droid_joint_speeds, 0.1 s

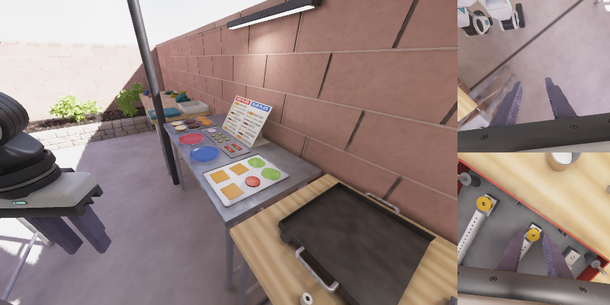R joints 97 140 -93 98 -95 93 -6, 36 -670 935, 0 0 -100, -58 -81 0, 37. L joints 115 68 -94 128 -71 99 -118, 330 270 1064, 0 0 -100, 0 100 0, 47. Torso joints 387. Base. Camera 160 -3 1379, 85 -3 -52, -3 -100 0

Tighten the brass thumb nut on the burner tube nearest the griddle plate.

[0.03, 0.01, -0.16, 0.00, -0.04, -0.14, 0.00, 0.71, 0.00, 0.00, 0.00, 0.00, 0.00, 0.00, 0.00, 0.64, 0.000, 0.000, 0.000, 0.00]
